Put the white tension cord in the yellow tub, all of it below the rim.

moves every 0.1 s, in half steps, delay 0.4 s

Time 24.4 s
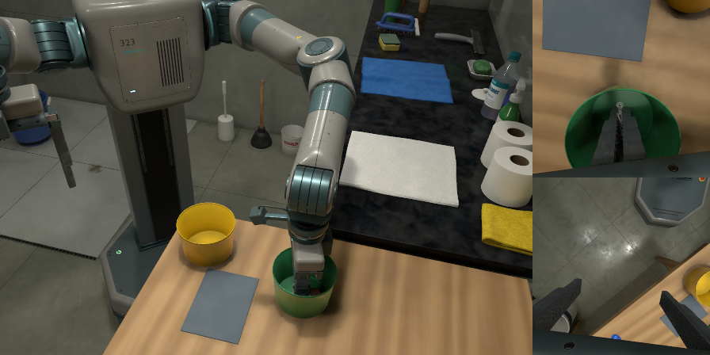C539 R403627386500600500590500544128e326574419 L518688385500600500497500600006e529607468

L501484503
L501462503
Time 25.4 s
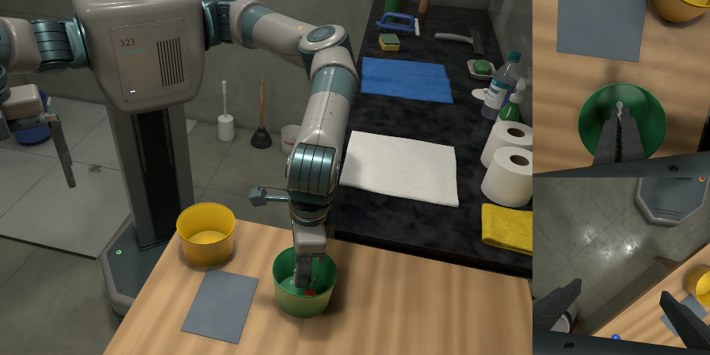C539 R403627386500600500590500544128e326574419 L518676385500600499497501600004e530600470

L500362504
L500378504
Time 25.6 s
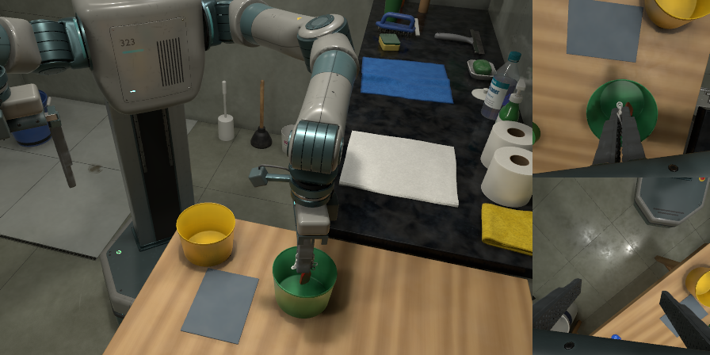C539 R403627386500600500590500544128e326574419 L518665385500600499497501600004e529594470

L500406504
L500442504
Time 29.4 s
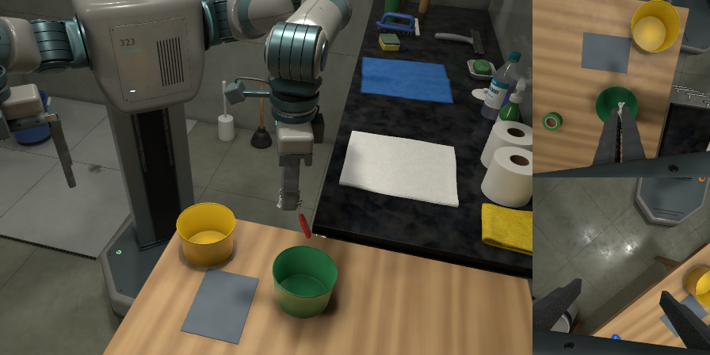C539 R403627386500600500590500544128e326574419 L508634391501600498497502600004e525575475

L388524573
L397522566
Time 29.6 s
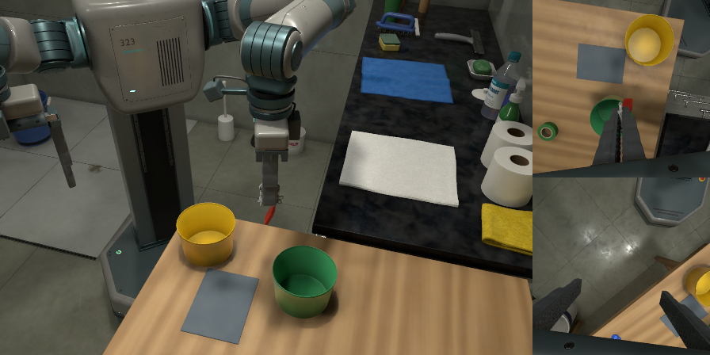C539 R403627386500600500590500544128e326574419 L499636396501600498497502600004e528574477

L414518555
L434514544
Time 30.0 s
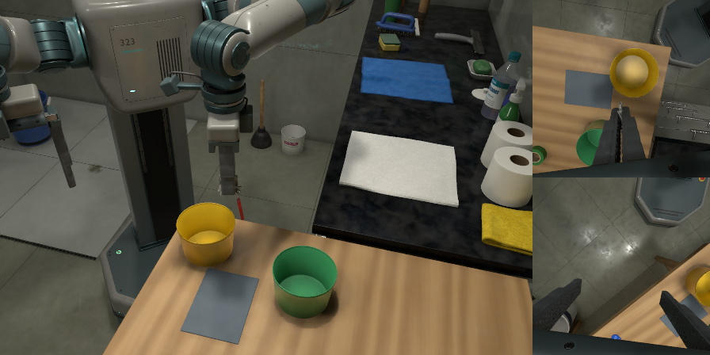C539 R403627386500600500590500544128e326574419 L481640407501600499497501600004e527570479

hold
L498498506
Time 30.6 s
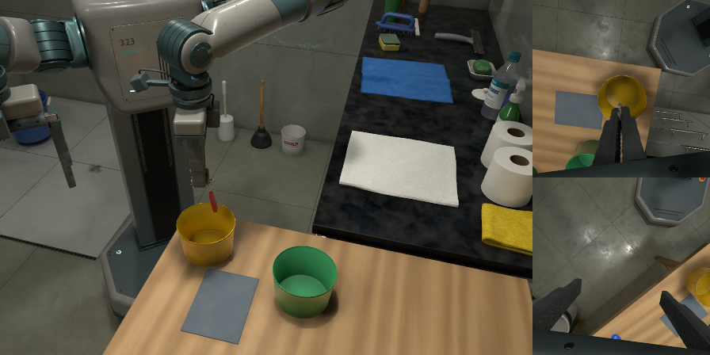C539 R403627386500600500590500544128e326574419 L469643414500600500497500600004e525569479

L502498501
hold
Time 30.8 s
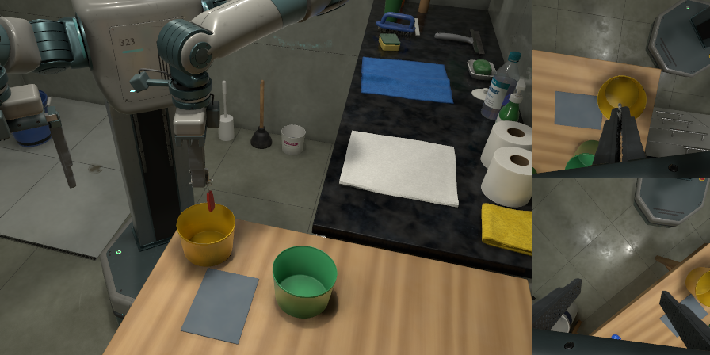C539 R403627386500600500590500544128e326574419 L468643415500600500497500600004e525569479

hold
hold
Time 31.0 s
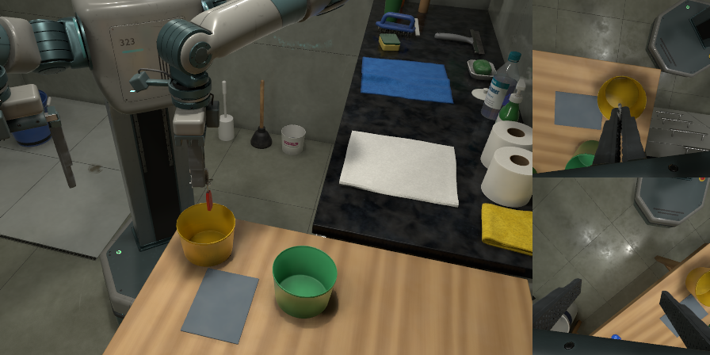C539 R403627386500600500590500544128e326574419 L468643415500600500497500600004e525569479

hold
hold
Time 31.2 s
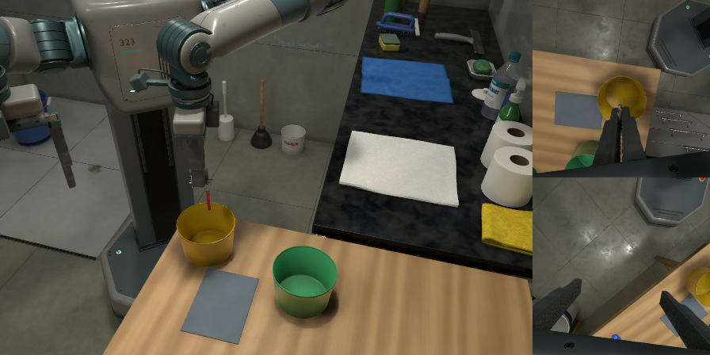C539 R403627386500600500590500544128e326574419 L468643415500600500497500600004e525569479

hold
hold
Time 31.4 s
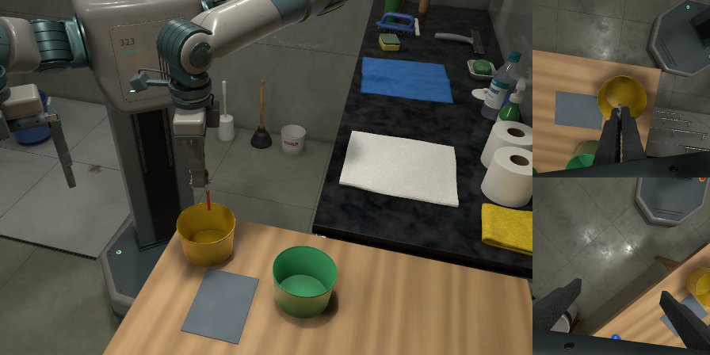C539 R403627386500600500590500544128e326574419 L468643414500600500497500600004e525569478

L500518504
L500542504
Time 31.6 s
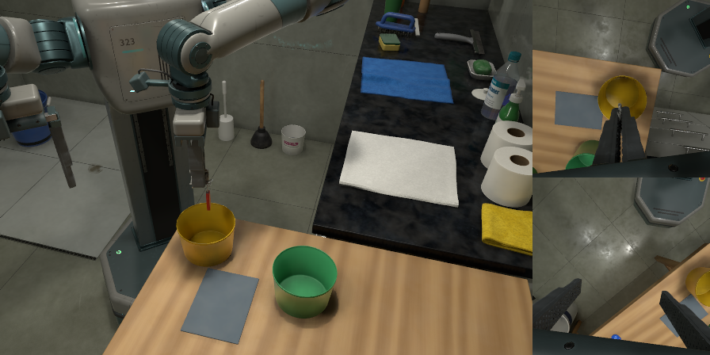C539 R403627386500600500590500544128e326574419 L468643414500600500497500600004e525569478

L502572505e504534484
L502594505
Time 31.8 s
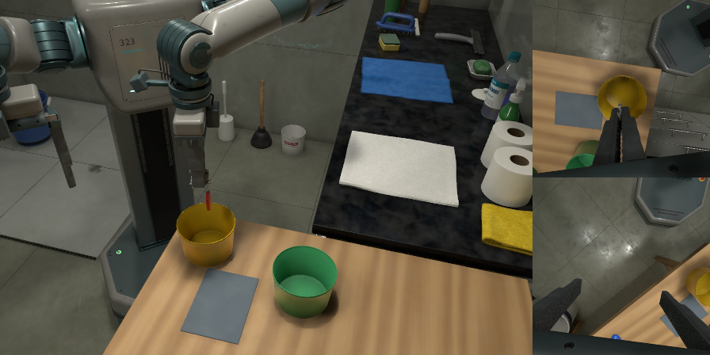C539 R403627386500600500590500544128e326574419 L468643414500600500497500600004e525569478

L503608503
L500614504
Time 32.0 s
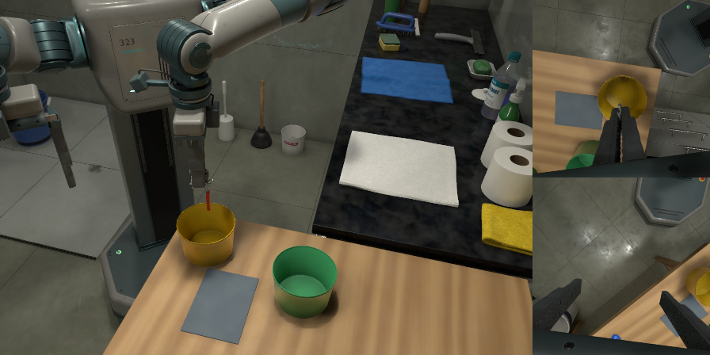C539 R403627386500600500590500544128e326574419 L468644414500600500497500600004e525569478

L500608504500500500500
L500594504
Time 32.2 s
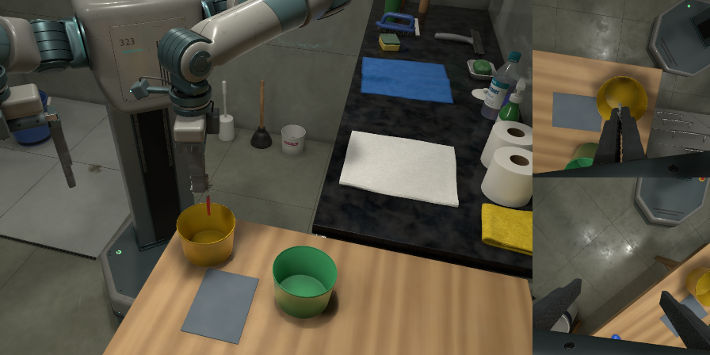C539 R403627386500600500590500544128e326574419 L468648415500600500497500600004e526571477

L501574503
L501554503
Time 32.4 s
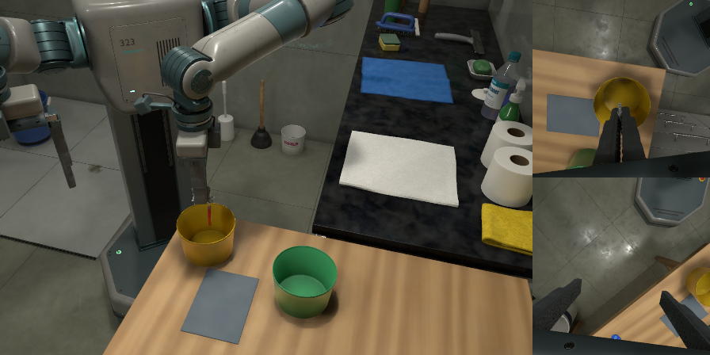C539 R403627386500600500590500544128e326574419 L469656415500600500497500600004e526575476

L500532504
hold
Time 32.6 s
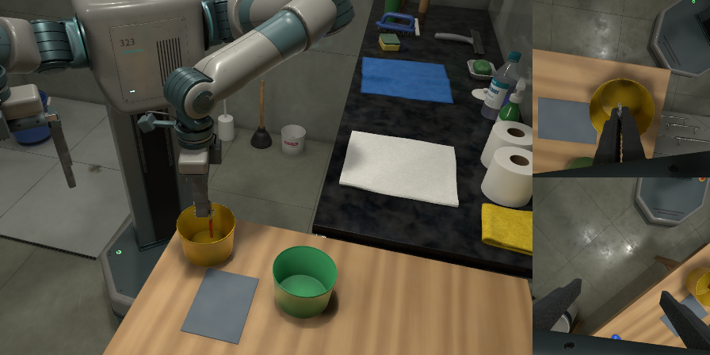C539 R403627386500600500590500544128e326574419 L469665415500600500497500600004e527579474

hold
L501500503
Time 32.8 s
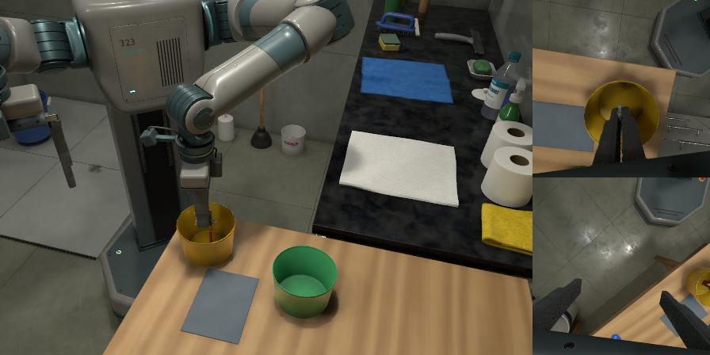C539 R403627386500600500590500544128e326574419 L469672415500600500497500600004e527583473

hold
hold
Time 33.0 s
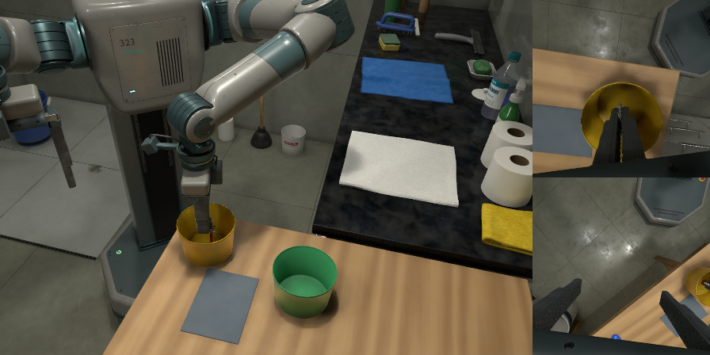C539 R403627386500600500590500544128e326574419 L469675415500600500497500600004e527585472

hold
L501498503500500500520
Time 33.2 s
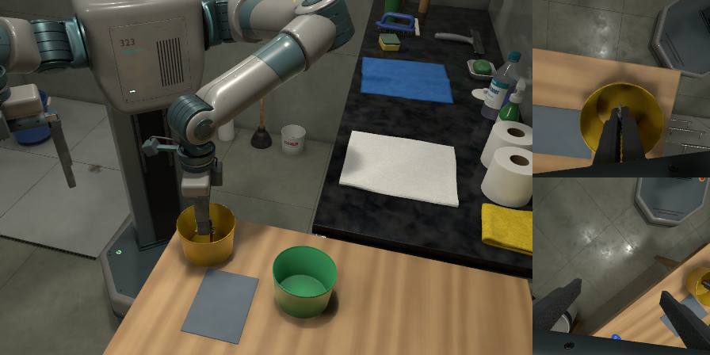C539 R403627386500600500590500544128e326574419 L469676415500600500497500600004e527585472

hold
hold
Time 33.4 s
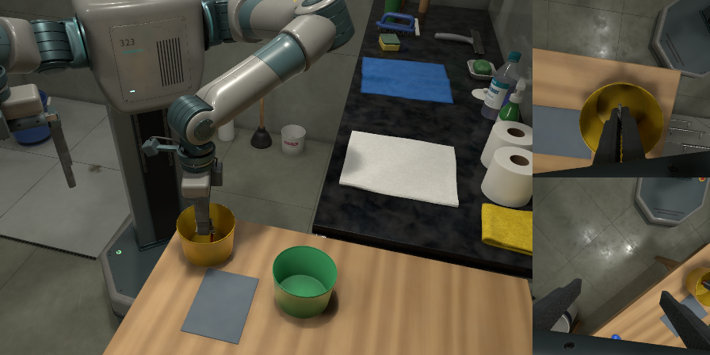C539 R403627386500600500590500544128e326574419 L469676415500600500497500600004e527585472

hold
L501494503
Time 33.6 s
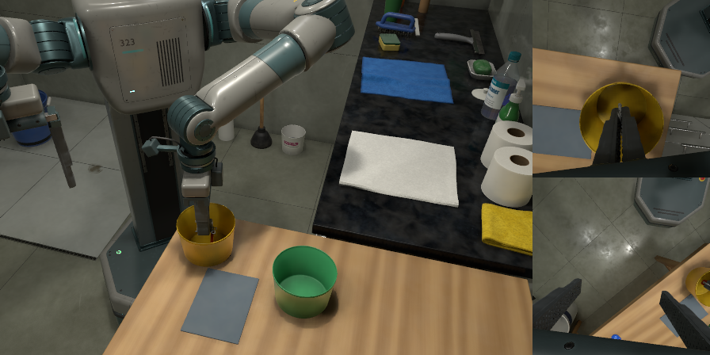C539 R403627386500600500590500544128e326574419 L469676415500600500497500600004e527585472

L500476504e497486503
L500452504e495472507
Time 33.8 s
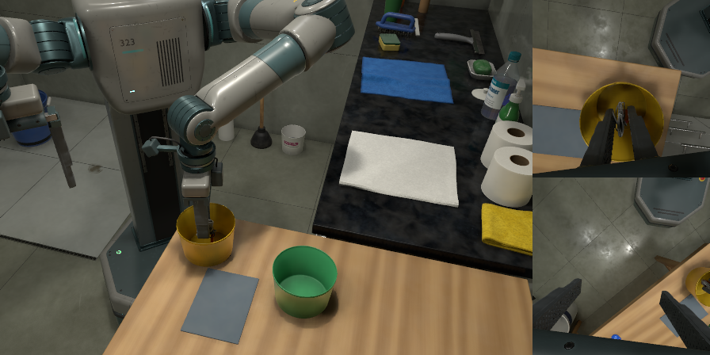C539 R403627386500600500590500544128e326574419 L469676415500600500497500600024e527585472

L500420504
L500394504
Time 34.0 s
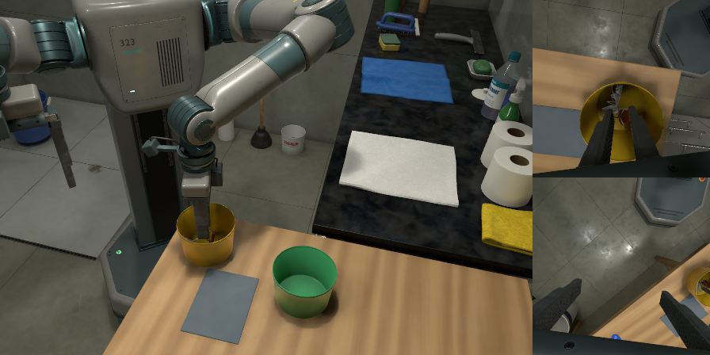C539 R403627386500600500590500544128e326574419 L469676415500600500497500600024e527585472

L500378504
L500372504
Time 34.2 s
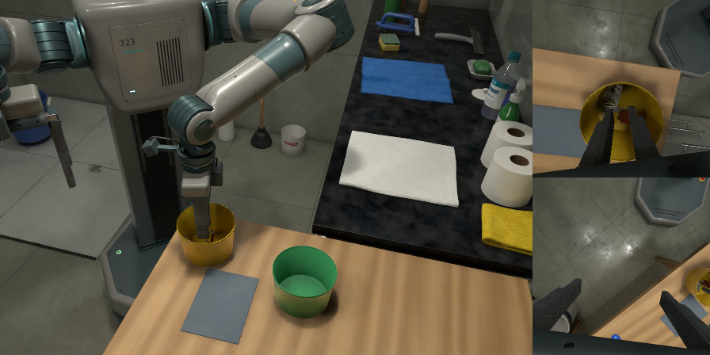C539 R403627386500600500590500544128e326574419 L469675415500600500497500600024e527585472

L500382504
L500398504e487456516
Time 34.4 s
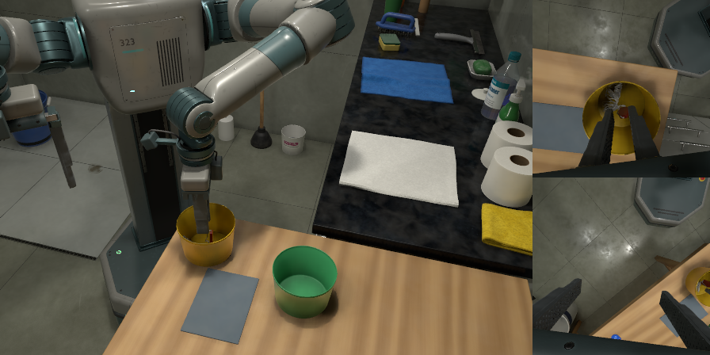C539 R403627386500600500590500544128e326574419 L469671415500600500497500600024e527582473

L500430504e487468510
L501460503
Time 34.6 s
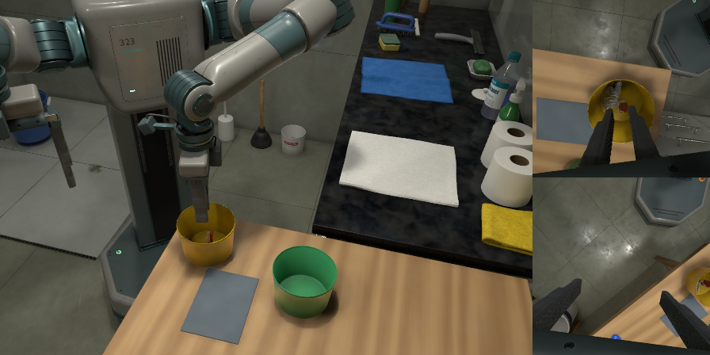C539 R403627386500600500590500544128e326574419 L469662415500600500497500600024e527577475

hold
hold
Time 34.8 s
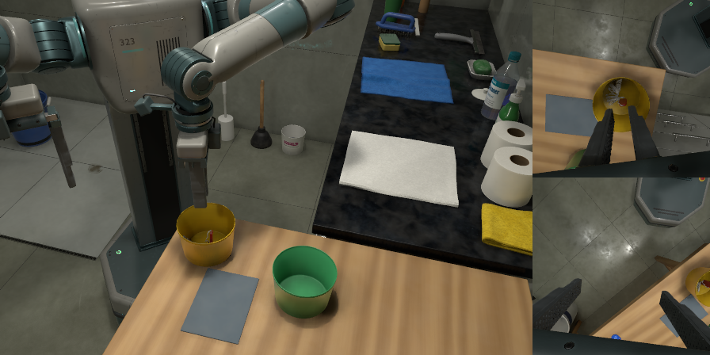C539 R403627386500600500590500544128e326574419 L469652415500600500497500600024e526573477

hold
hold
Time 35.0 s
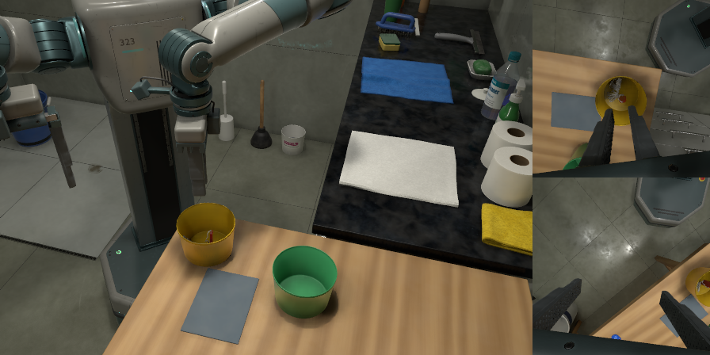C539 R403627386500600500590500544128e326574419 L469646415500600500497500600024e526570478

hold
hold
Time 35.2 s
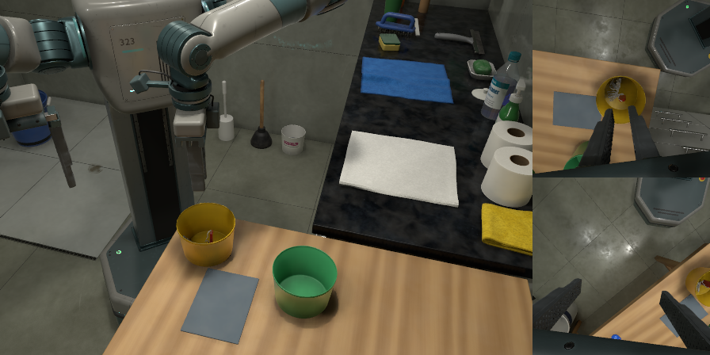C539 R403627386500600500590500544128e326574419 L468644415500600500497500600024e525568479

hold
hold
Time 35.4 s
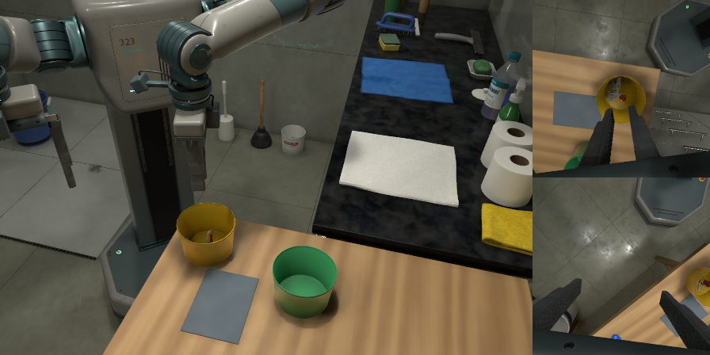C539 R403627386500600500590500544128e326574419 L469644415500600500497500600024e525568479

hold
hold
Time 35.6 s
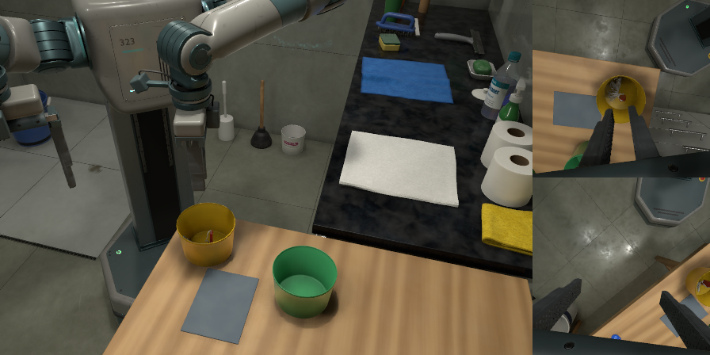C539 R403627386500600500590500544128e326574419 L469644415500600500497500600024e525568479

hold
hold
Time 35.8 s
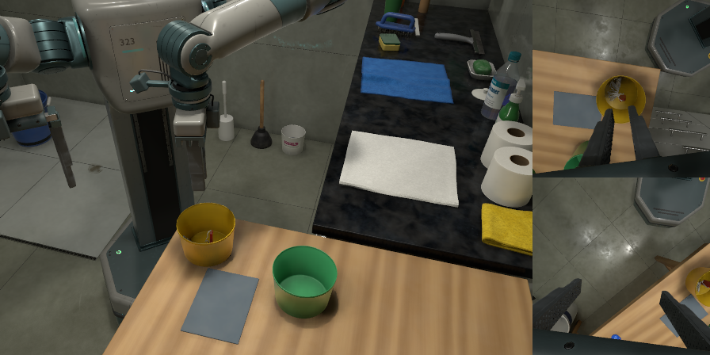C539 R403627386500600500590500544128e326574419 L469644415500600500497500600024e525568479

hold
hold
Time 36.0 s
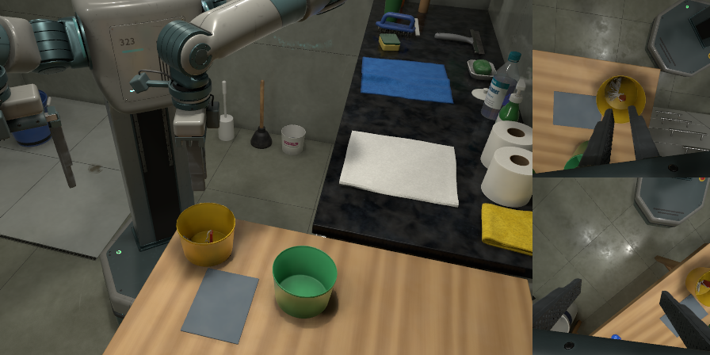C539 R403627386500600500590500544128e326574419 L469644415500600500497500600024e525568479

done
